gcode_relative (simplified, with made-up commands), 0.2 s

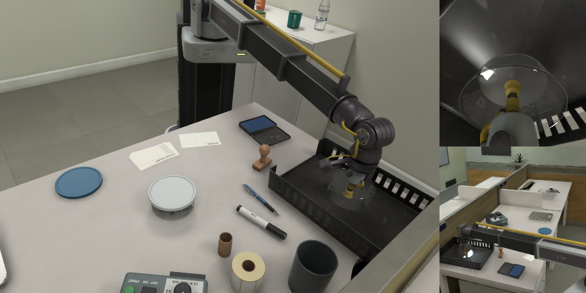R 908 258 27, 0 0 -100, -97 -22 0, 0. Camera 1437 -188 599, -79 15 -60, 14 99 6

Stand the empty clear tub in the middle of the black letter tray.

G91 G1 X0.1 Y0.6 Z-12.9
